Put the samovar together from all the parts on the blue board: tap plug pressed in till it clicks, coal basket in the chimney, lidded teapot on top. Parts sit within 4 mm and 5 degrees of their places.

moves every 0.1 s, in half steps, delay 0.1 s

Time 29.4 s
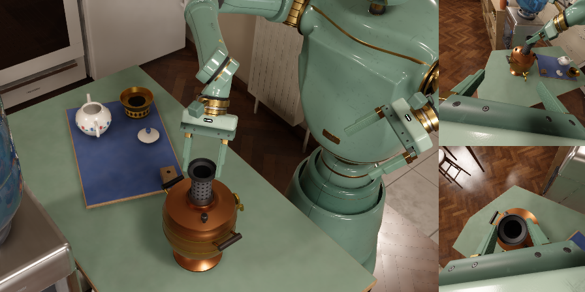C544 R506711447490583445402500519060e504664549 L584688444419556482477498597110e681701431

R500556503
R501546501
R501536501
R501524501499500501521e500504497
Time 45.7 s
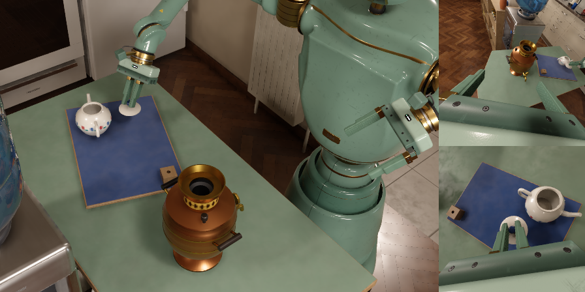C544 R447754556474584452412500548015e506690637 L584688445419556482477498597110e681701431

R449486531501492501500
R466494520501496501500
R483498511
hold
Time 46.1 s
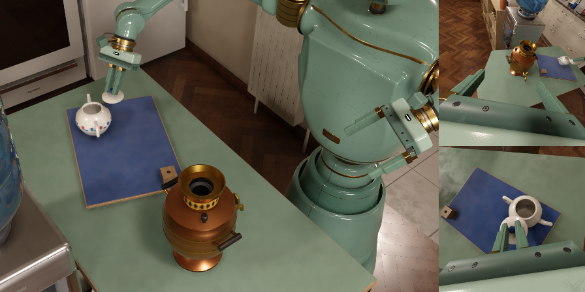C544 R437751561476583450410500544015e504690635 L584688445419556482477498597110e681701431

hold
hold
hold
R476500484
R450500470499498501500
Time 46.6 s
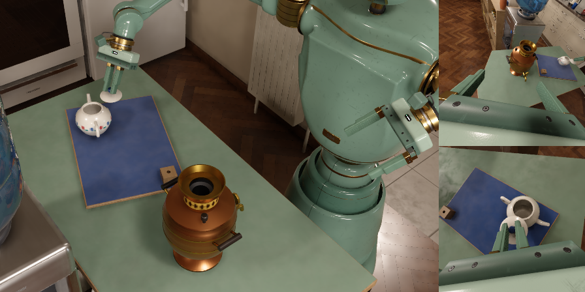C544 R437751562476583451410500544015e504690635 L584688445419556482477498597110e681701431

R443504466
R448506470499500501500
R465512482
R483520492
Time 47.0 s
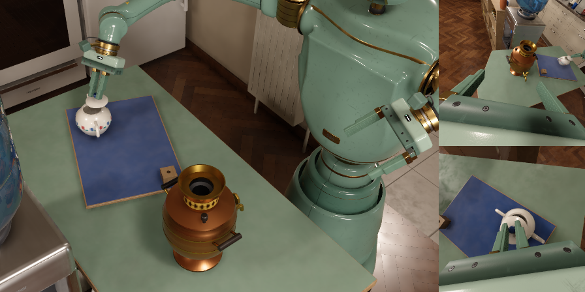C544 R426752555476583450410500543015e497691624 L584688444419556482477498597110e681701431

R493524499
R499522501500500500540
R501514501500500500540
R503504500500500500540
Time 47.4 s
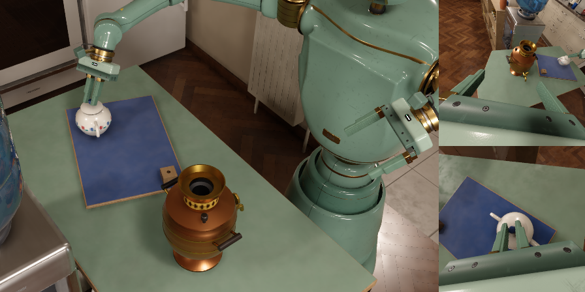C544 R424757554476583450410500543029e496693620 L584688445419556482477498597110e681701431

R500498500500500500540
R500498500500500500540
R500500500500500500516
hold
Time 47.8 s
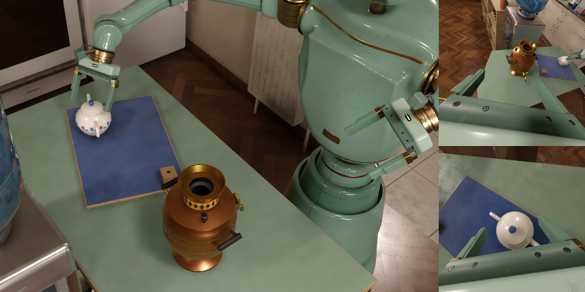C544 R424758554476583450410500543110e496694620 L584688445419556482477498597110e681701431

hold
hold
R503510500493502504500
R504522501487502507500
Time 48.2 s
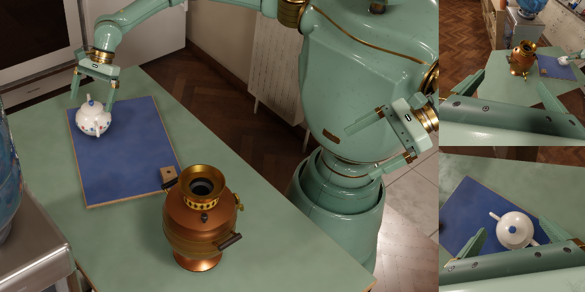C544 R424759554475582448410500543110e496694621 L584688444419556482477498597110e681701431

R503536503490500504500
R500542503494500503500
R500548500
R501546501
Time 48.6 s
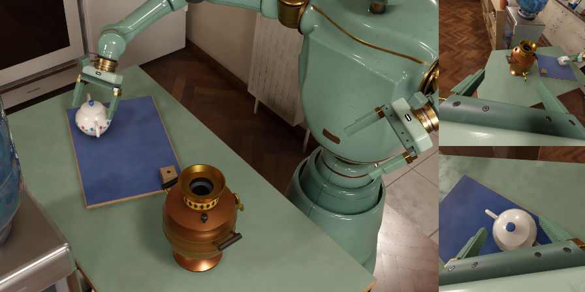C544 R424768554473578444410500544110e496698620 L584688444419556482477498597110e681701431

R501536501
R501526501
R500514500
hold
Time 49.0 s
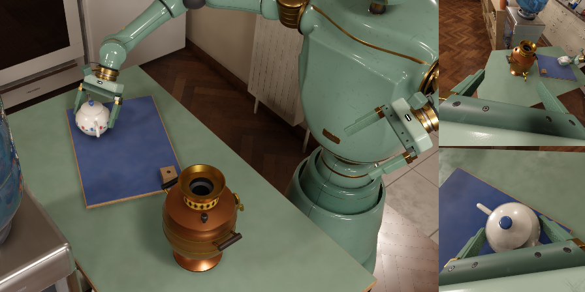C544 R424774554473578444410500544110e496700619 L584688445419556482477498597110e681701431

hold
R501498501500500500460
R501498501500500500460
R501498501500500500460
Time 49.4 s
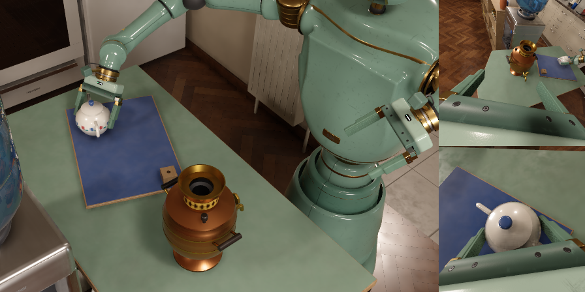C544 R424774554473578444410500544100e496701619 L584688445419556482477498597110e681701431

R500500500500500500490
R500500500500500500490
R500500500500500500490
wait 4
R504468496
R510438490500498500500
R525420472500496500500
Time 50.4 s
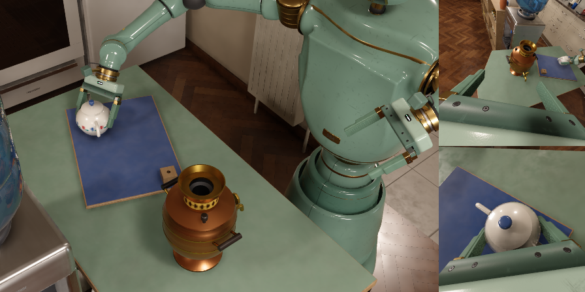C544 R425770553473579444410500544100e496698621 L584688444419556482477498597110e681701431

R544418453500496500500
R555424442500494500500
R561432436499492499500
R562434432499492499500e499478499
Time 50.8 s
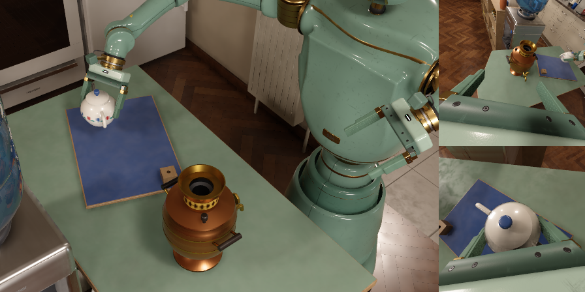C544 R434754544475579444408500540100e498692624 L584688444419556482477498597110e681701431

R562434432499492501500e494478492
R562434432499492501500
R564436433499494499500
R562434432499494499500
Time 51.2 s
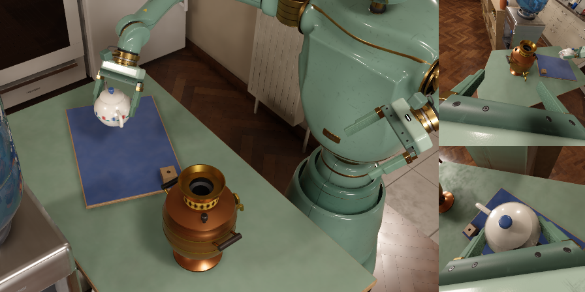C544 R446742531477579442407499536100e497689623 L584688445419556482477498597110e682701432

R561436433500492500500
R562436435500492500500
R564436433500492500500
R564436433500492500500e484472453
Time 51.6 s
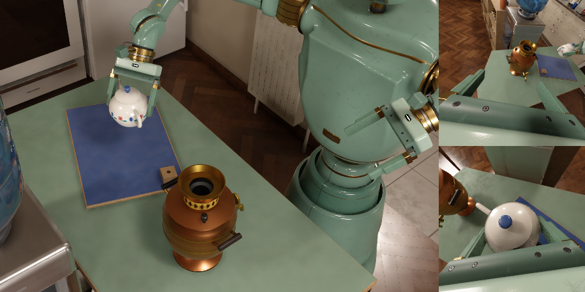C544 R461727515481579441405500531100e494685615 L584688444419556482477498597110e682701432

R562438432500492500500e486468452
R562444432497494500500e487470445
R566448431497494500500
R569454428500494500500
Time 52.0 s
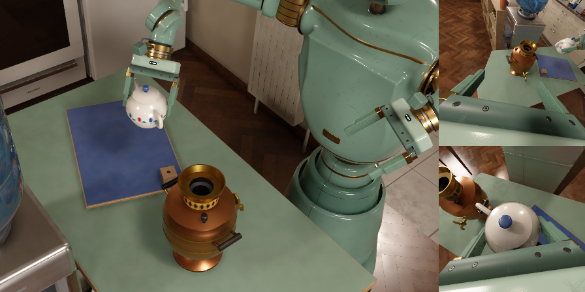C544 R475715501484578440404500526100e491678603 L584688444419556482477498597110e681701431

R571460426500494500500
R571468424499494501500
R572474425499494501500
R565482432500494500500
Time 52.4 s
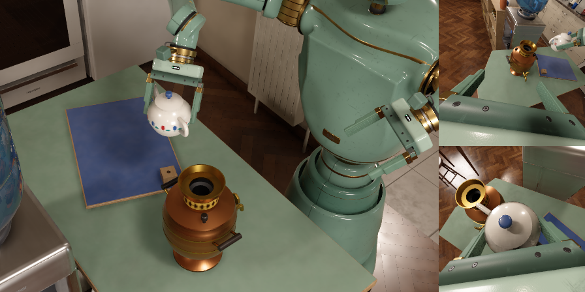C544 R488708486486579440403500522100e490674591 L584688444419556482477498597110e681701431

R556488441499496499500e508480435
R541494459
R527496473499498501500
R513496487
